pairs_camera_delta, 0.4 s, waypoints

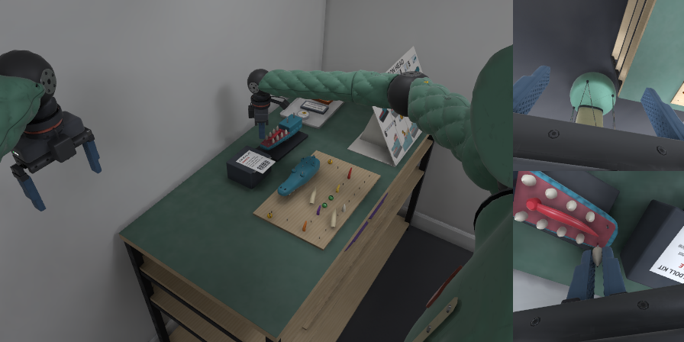R 20 -135 1557, 3 76 65, 0 65 -76, 11. L -341 23 777, 4 76 64, 58 -54 61, 110. Base. Camera 1007, -4 -76 -65

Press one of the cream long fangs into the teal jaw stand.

R: position x=-1 y=+12 z=+11 rotation rx=+0.0 ry=+0.3 rz=-0.4 grip=-11 | L: position x=-1 y=+0 z=+1 rotation rx=+0.0 ry=+0.0 rz=-0.1 | base forward=+0 left=+0 turn_left=+0.0
